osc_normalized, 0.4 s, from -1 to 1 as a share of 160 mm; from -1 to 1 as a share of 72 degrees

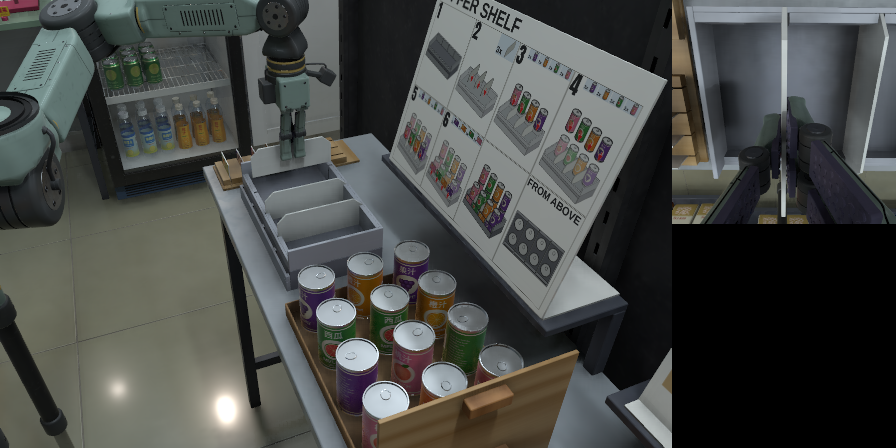R 655 141 131, 0 0 -100, 0 -100 0, 2. Base. Camera 385 -776 655, 29 75 -59, 93 -37 -1

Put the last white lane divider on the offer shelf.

[-0.003, -0.007, -0.020, 0.000, 0.000, 0.000, 1.00, 0.000, 0.000, 0.000]
